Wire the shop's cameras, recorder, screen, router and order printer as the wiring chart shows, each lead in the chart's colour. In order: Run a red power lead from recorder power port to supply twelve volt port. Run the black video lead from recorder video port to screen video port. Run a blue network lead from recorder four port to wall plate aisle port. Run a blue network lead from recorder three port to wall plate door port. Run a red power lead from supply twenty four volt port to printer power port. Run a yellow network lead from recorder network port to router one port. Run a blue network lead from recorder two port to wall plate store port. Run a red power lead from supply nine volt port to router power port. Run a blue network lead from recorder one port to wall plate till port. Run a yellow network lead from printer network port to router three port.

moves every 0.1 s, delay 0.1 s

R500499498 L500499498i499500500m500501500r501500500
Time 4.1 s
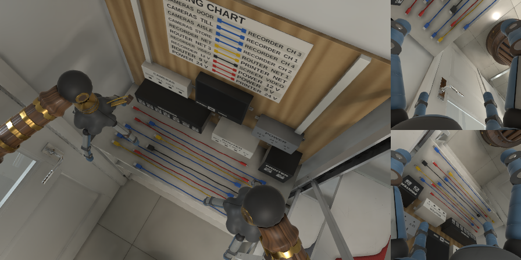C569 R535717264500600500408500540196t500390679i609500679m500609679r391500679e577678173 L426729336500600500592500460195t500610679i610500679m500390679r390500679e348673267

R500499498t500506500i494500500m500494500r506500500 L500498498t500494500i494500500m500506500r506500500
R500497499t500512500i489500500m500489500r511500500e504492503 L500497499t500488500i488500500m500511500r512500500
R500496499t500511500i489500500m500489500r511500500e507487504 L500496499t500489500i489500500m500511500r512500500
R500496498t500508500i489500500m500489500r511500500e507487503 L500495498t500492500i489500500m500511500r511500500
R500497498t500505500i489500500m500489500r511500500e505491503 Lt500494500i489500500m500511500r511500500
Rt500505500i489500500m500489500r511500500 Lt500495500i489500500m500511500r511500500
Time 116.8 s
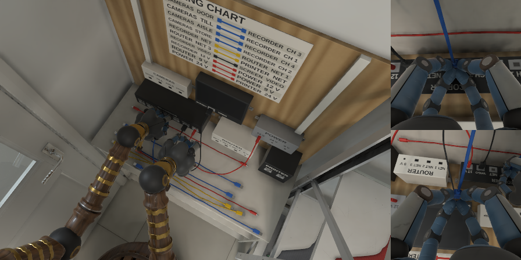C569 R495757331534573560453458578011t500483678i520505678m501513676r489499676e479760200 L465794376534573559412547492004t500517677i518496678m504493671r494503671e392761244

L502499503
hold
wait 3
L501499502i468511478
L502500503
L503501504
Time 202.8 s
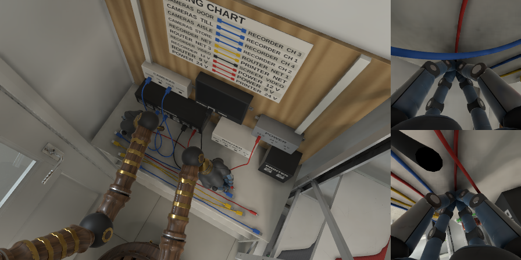C569 R535811308552584484586449506002t500490682i511500684m500512684r488501684e477752216 L423811372453584526554551434001t500509681i511500681m500488681r488499682e421748255

Rt500511493i484500492m500482492r518499492 Lt500485491i480500487m500521487r523501486
Rt500511493 Lt500480488i474500483m500527482r532501483
Rm500482491 Li475500484m500526483r531501484
Rt500512494 Li474500482m499526482r531501482
Li473500482m499527482r532501481
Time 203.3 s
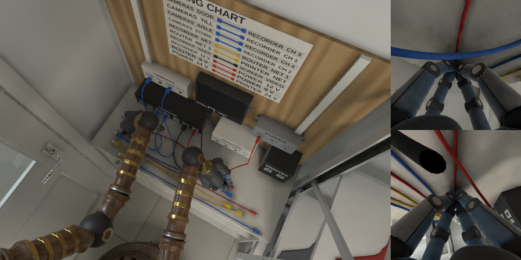C569 R535811308552584484586449506000t500490682i511500684m500510683r489500684e477752216 L423811372453584526554551434000t500508680i511500680m501489680r491499683e421748255

Lt500480487r532501480
Lt500481489i475500484m499525484r529501482
hold
Lt500489493i485500491m499515491r518501489
Lt500491494i487500493m499513493r514501490
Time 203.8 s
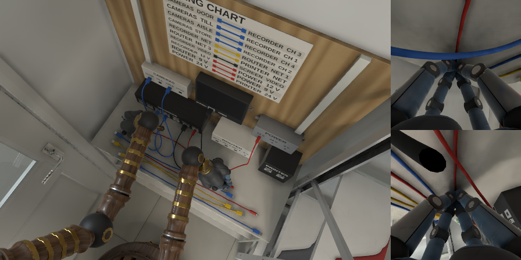C569 R535811308552584484586449506000t500490683i511499684m500509683r489499684e477752216 L423811372453584526554551434000t500508681i511500680m501489680r491499683e421748255

R500500498 L500498499t500489493i484500491m499516491r517501488
R500499498 Lt500480489i474499483m499526483r531501482
L500498499t500481489i475499484m499525484r531501484
R500499499i483501492m500485493 L500498499t500481489m499525483r531501483
L500497499t500481488i474500483m499526483r532502481
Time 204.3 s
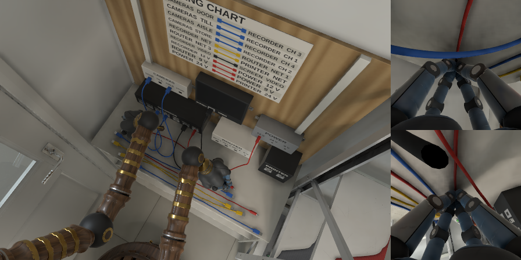C569 R535810308552584484586449506000t500490683i511499684m500508683r489499684e477753216 L423811372453584526554551434000t500508680i511500680m501490680r490498683e421748255

R500498499 Lt500480488i473500482m499527482r533502480
L500498499t500479487i472499481m499528481r533502479
R499496499t500513493i482501491m500483492r518501491 L500495499r534502479
R498492500t500505497i493501497m500494498r508501497 L501491499i471500480m499529480r534502478
R498488501t500504497i495501495m500497496r505500495 L502489498t500481488i474500483m499525483r531502481
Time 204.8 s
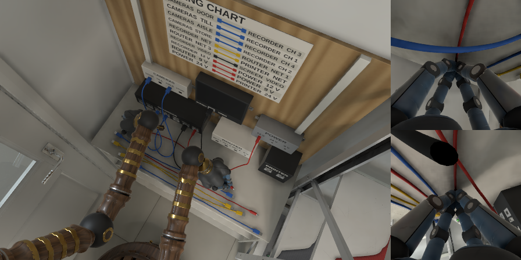C569 R535809308552584484586449506000t500490683i511500684m500509684r489500684e477753216 L423809373453584526554551433000t500508680i511500680m501490680r491498683e421748255

R499487501t500505497m500496495r505500495 L502488498i475500484m499525484r530502482
R499488500t500504497i495500495r505501495 L501488499i474500483m498526483r531502481
R499488499 L500488499t500491494i486500492m498513492r516502491
R499491499t500504497i493499496m500494496r506500496 L500491499r514502489
Ri492499496m500492496r508500496 L500495499t500489494i484500491m499515492r517502488
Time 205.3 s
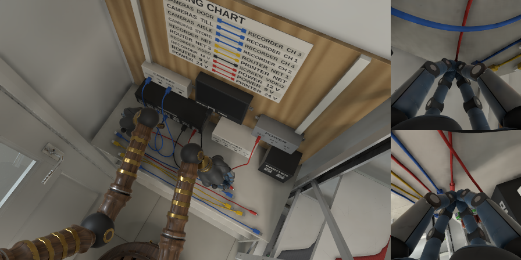C569 R534803309552584484586449506002t500490681i512501682m500512682r488501682e477752217 L424803372453584526554551433000t500509681i512500681m501490680r490499683e422748255

R500499499t500505497i491500495m500491495r508500495 Lt500481489i474500483m499525484r528501480
R500499499r509500495 Lt500478485i469500478m499530479r533501476
Rt500505497 Lt500480487i471500480m499528481r531501478
Rt500505497i491500495m500490495r510500495 Lt500476484i465500475m499533476r536501473
Lt500470477i457500464m499542465r545501462
Rr509500495 Lt500471478i458499466m499540466r543501463
Rm499491495 Lt500476483i465499473m500534474r537501471
R499499499t500504497i492500495m499492495r508500495 L500499499t500479485i468499476m500531477r533500474
R498497500t500496499i500500497m499500497r500500497 L502497499t500492491i484498486m500515487r517500485
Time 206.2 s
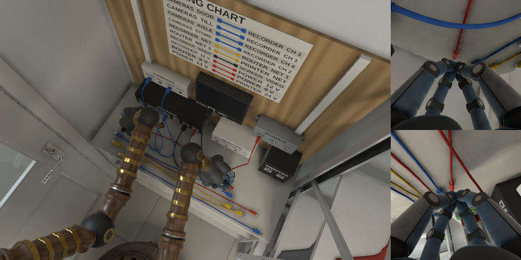C569 R534802309552584484586449506001t500491680i512501681m500511681r488501681e477752217 L424802372453584526554551434000t500507679i511500680m501491679r490498681e422748255

R497495502t500486499i511500498m500511498r489500498 L504495498t500511497i506498496m499493496r492499496
R496493503t500481501i516500498m500515498r485500498 L505493498t500519501i517497500m499481500r482500499
R495492502500501500500t500487500i514500500r487500500 L505492498t500518502i517497502
R495492503i508500501 L505492498i512499503
R495493503m500503501 L505492498t500503500i504501501m500496501r496501501
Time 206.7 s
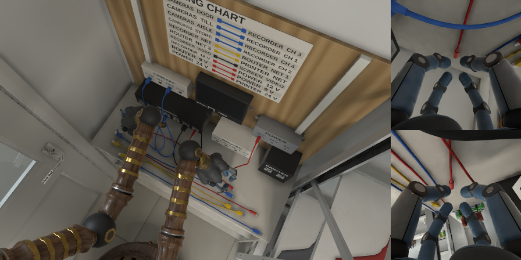C569 R532800310551584484586449506033t500473679i526501679m500525678r475501679e476751219 L426800372453584526554551434032t500526678i526498679m500475678r474498679e423747255

R496493503i500499500 L505493499i500501500
R496494502t500501500r500499500 L505494499t500499500i499501500r501501500
R497495501i499500500 L504495498
R498496501i499500500m500499500r501499500 L503495498i499501500m500501500
R499497500500500499500
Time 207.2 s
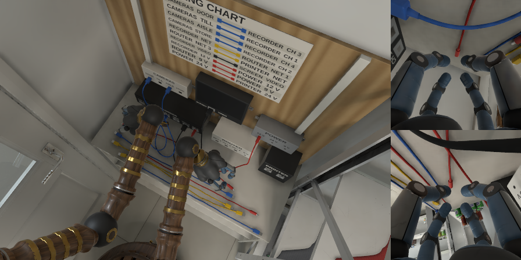C569 R530797312552584484586449506034t500474679i527500679m500527679r473500679e475750221 L429797372453584526554551434034t500527678i527499679m500473679r473500679e425746256

hold
Lt500499501i499501500r501500500
hold
hold
R505508494500501501500t500503500i496500500m500496500r504500500 L496505501500502500500t500497500i496500500m500503501r504500500
R510517490t500504500i494500500m500495500r505500500 L491511502500505500500t500494500i494500500m500504501r505500500
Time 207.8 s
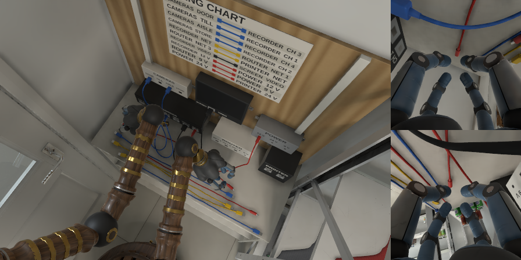C569 R530796312552584483585448506033t500474679i526500679m500526679r474500679e475750221 L429796372453584526554551434032t500526679i526500679m500474679r474500679e425746256

R512524488t500504501m500494500r505500500 L487516503501508500500m500505500r505500500
R511525490500501500500t500501500i498500499m500498499r502500499 L487518505501509500500t500496499i495500498m500505498r505500498
R506521493t500506497i490500495m500490495r510500495 L489519503500507500500t500499499i498500499m500503499r502500499
R502515497t500502500i499500500m500499500r501500500 L493518502500504500500
R500508499t500504499i494500498m500494498r506500498 L497515500e500501500
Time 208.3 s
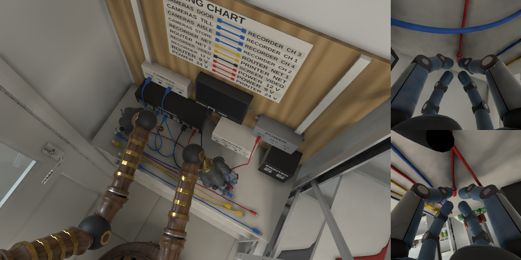C569 R535808308551584482586449504020t500479678i519500678m500519678r481500678e477752218 L424805374456584532545552427020t500519679i519500678m500479678r480500678e419750253

R500502499t500508496i489500494m500489494r511500494 L499510499e502499500
Rt500499501i503500502m500503502r497500502 L501504499
hold
hold
Ri503500501m500503501r497500501
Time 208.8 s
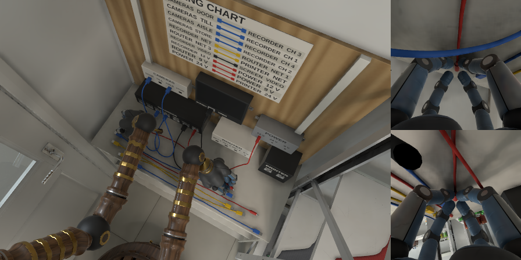C569 R535811307551584482586449504016t500482678i517500678m500517678r483500678e478752217 L423811375456584533544552427020t500520678i520500678m500480678r480500678e418750253

L499499498500501500500
hold
L500499499
Rt500503500i497500500m500497500r503500500 Lt500498501i498500501m500502501r501500501
R500500499t500505500i495500500m500495500r505500500 Lt500496501i496500501m500504501r503500501
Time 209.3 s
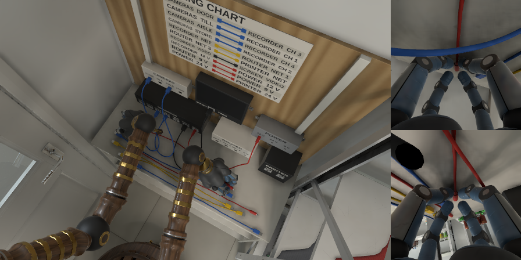C569 R535811308551584482586449504020t500481679i519500679m500520679r480500679e478752217 L423811375457584533544552426020t500520678i520500678m500480679r480500678e418751253

Rt500506500i495500500m500495500r505500500 Lt500495500i495500500m500505500r504500500
Rt500506500i494500500m500494500r506500500 Lt500494499i494500499m500506499r506500499
Rt500506500i494500500m500494500r506500500 Lt500494500i494500500m500506500r506500500
Rt500506500i494500500m500494500r506500500 Lt500495500i495500500m500506500
Rt500506499i493500499m500493499r507500499 Lt500495500i494500500m500506500r505500500
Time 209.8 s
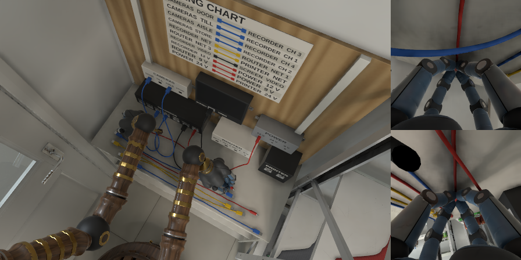C569 R535811308551584482586449504005t500489680i513500680m500513680r487500680e478752218 L423811375456584533544552426005t500512679i513500680m500487680r486499679e418751253

Rt500508499i491500500m500491500r509500500 Lt500494499i493500499m500507499r506501499
Rt500509499i490500499m500490499r510500499 Lr507501499
Rr511500498 L499500499t500494497i491500495m500509495r508500496
Rt500510493i484500493m501483492r517499492 Lt500493497i490500495m500510495r509500496
R501501498t500511493m501482492r518499492
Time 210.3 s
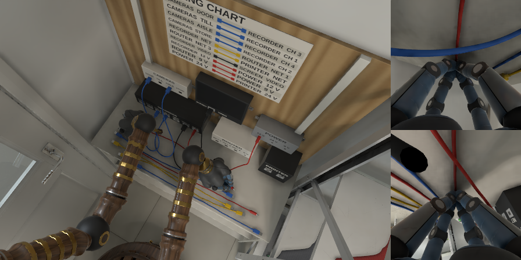C569 R535810308551584482586449504000t500492683i509500683m499512684r488501684e478752218 L423811375457584533544552426001t500509680i510501681m500489681r488499681e418751253

Lt500484491i477499486m500523486r522501486
Lt500475483i464499474m500537473r536501474
Lt500470478i457499465m500544465r542501466
L499499499t500470478m500544465r542501466
Lt500469477i457500464m500544464r543501465
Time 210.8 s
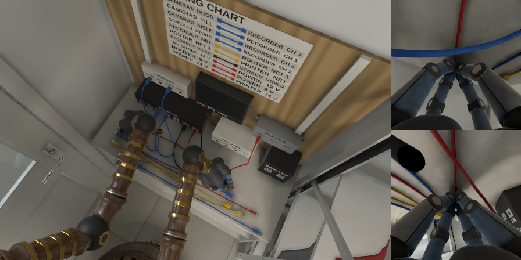C569 R535810308551584482586449504001t500490682i510500684m500511684r490500684e478752218 L423811375457584533544552426000t500508680i509500680m500491680r490499680e418751253

Li456500463m500544463r543501464
Lt500468476i456500462m500545462r544501463
Li455500461m500546461r544501462
Lt500467475i454500460m500546460r545501461
Li454500459m500547459r546501460
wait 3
R501500497 L500498499
hold
R500500498 L500497499
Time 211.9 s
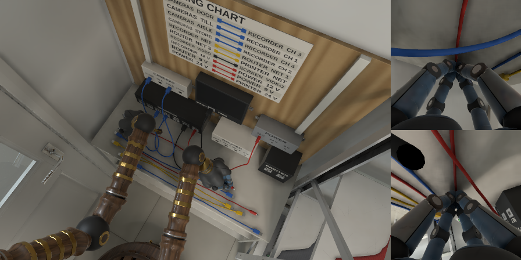C569 R535810308551584482586449504001t500490682i510500684m500511684r490500684e478752217 L422811375457584533544552426000t500508680i509500680m500491680r490499680e418751253

R500499499
L500498499
R500498499 L500498499
R500497499 L500497498
R499494499i483500492r517500492 L501494498
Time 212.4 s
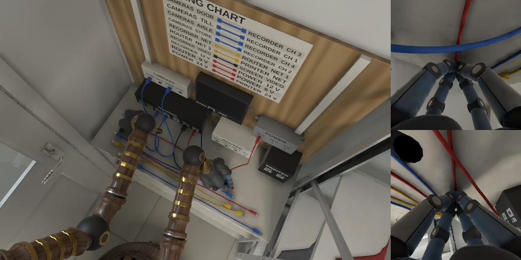C569 R535810307551584482586449504001t500490682i510500684m500511684r490500684e478752217 L422810375457584533544552426000t500508680i509500680m500491680r490499680e418751253

R498491500t500504497i496500495m500495495r505500495 L502490498
R498489501 L502488499
R499489500r505500495 L501490499
Rt500505497i493500495m500493495r507500495 L500494499
R500498499t500507496i490499494m500490494r510499494 L500497499
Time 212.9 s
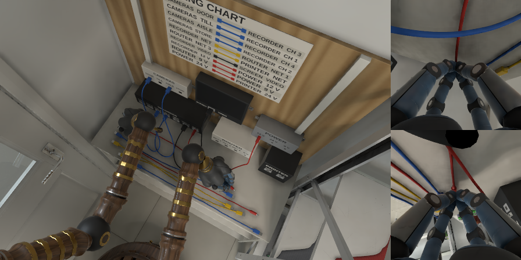C569 R535806308551584482586449504002t500490681i512501682m500512682r488501682e477752218 L423806375457584533544552426000t500508680i509500680m500491680r490499680e418751253

Rt500505497i492499496m500492496r508499496
Ri492499496m500492496r508499496
Ri491499496m500491496r509499496
Ri492500495r508500495
Ri492500495m499491495
hold
Rt500505497i491500496r509500496
Ri491500496m500491495r509500496
Rr509500495
hold
Ri491500495
Rt500505497r509500495
hold
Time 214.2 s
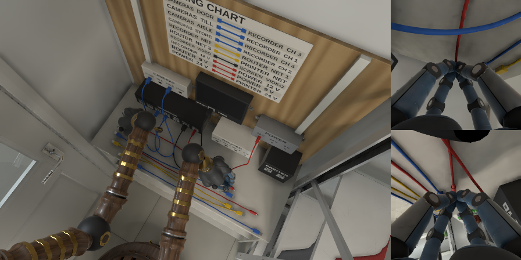C569 R535805308551584482586449504001t500491680i511502681m500512681r488501681e477752218 L423805375456584533544552426000t500508680i509500680m500491680r490499680e419750253

Rt500504497i492500495
Rt500500498i497500497m500496496r504501497
Rt500492499i505500498m499504497r495500498
Rt500488499i510500498m499509498r490500498
Rm499509499r491501499
Rm500506500r494500500
R500500499
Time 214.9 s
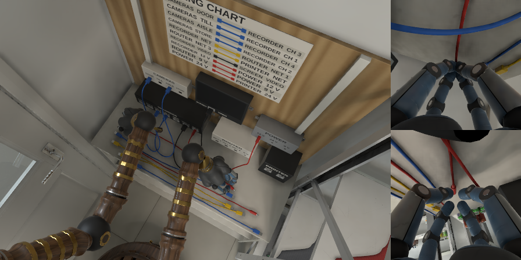C569 R535805308551584482586449504021t500479678i520501678m499520679r480502679e477752218 L423805375456584533544552426000t500508680i509500680m500491680r490499680e419750253

R502502498500499500500t500500501i500500501r500499500
R503505497500498500500m501500500
R502507498t500501500i499499500
R500507499t500501500
R499505499501500500500t500501500i499499499m500499500r501499500
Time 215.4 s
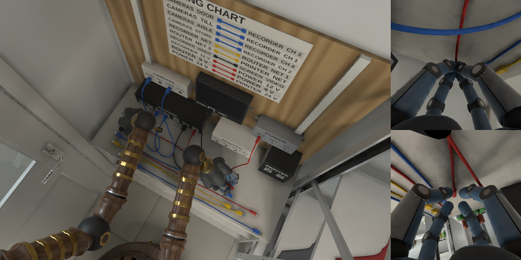C569 R536808308551584483586449506022t500479679i521501679m500521679r479501679e478752217 L423805375456584533544552426000t500508680i509500680m500491680r490499680e419750253

R500504499
R500503499
R500502499
hold
hold
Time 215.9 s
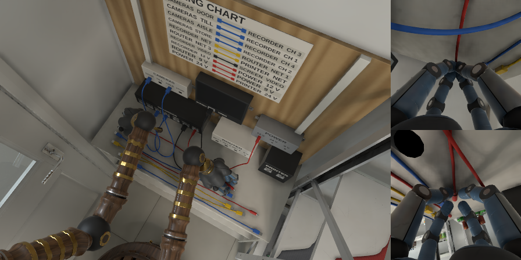C569 R536810308551584483586449506021t500480679i520500678m500520679r480500679e478752217 L423805375456584533544552426000t500508680i509500680m500491680r490499680e419750253

hold
Rt500503500i497500500m500497500r503500500
Rt500505500i496500500m500496500r505500500
Rt500505500i496500500m500495500r505500500
Rt500505500i495500500m500495500r506500500
Rt500505500i495500500m500495500r506500500
Rt500505500i495500500m500495500r506500500
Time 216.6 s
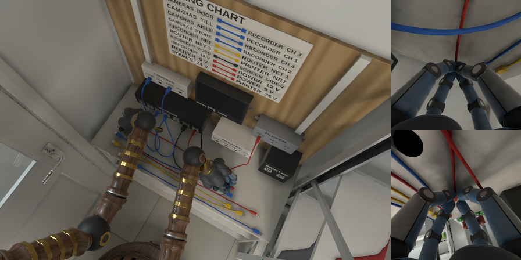C569 R536810308551584483586449506009t500487679i515500679m500514679r486500679e478752217 L423805375456584533544552426000t500507680i509500680m500491680r490499680e419750253

Rt500505500i495500500m500495500r506500499
Rt500506499i494500499m500494499r508500500
Rt500507499i493500499m500492500r509500500
Rt500509499i491500500m500491500r511500498
Ri490499499m500489498
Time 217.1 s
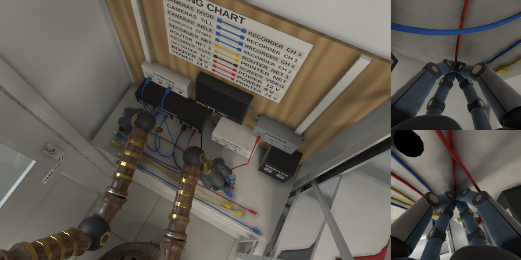C569 R536810308551584483586449506003t500489682i512501682m500512683r489500684e478752217 L423805375456584533544552426000t500508680i509500680m500491680r490499680e419750253

Rt500510497i489499497m500490496
Rt500517490i479500487m500476487r525499487
R500500498t500525485i468501479m500464479r537499479
Rt500522487i471501482m500468482r533499481
hold
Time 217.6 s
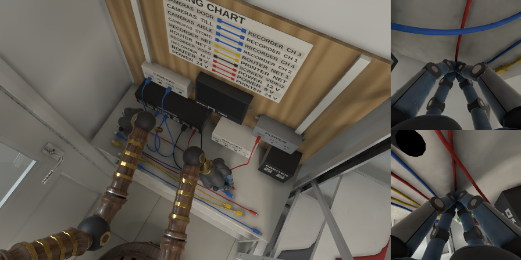C569 R536811307551584483586449506000t500492682i509500683m500510684r490501684e478753217 L423806375456584533544552426000t500508680i509500680m500491680r490499680e419750253

Rt500503497i496500496m499495496r506499497
Rt500502497m499496495r504499495
hold
hold
Rt500507496i490501495m500489494r512499494
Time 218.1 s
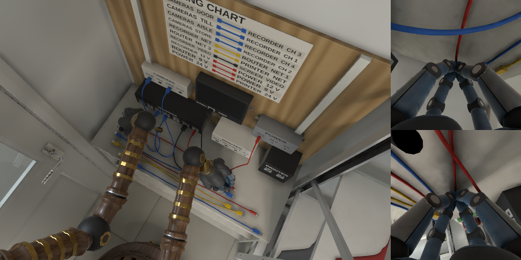C569 R536811307551584483586449506002t500491681i510499681m500512682r488501682e478753216 L423806375456584533544552426000t500508680i509500680m500491680r490499680e419750253

Rt500509495i487501493m500486492r515499492
Rt500510494i486501492m500484491r516499491
Rt500510494i485500491m500484491r517499490
Rt500512493i483500490m500481489r519499489
Rt500515491i478500486m500477486r523499486
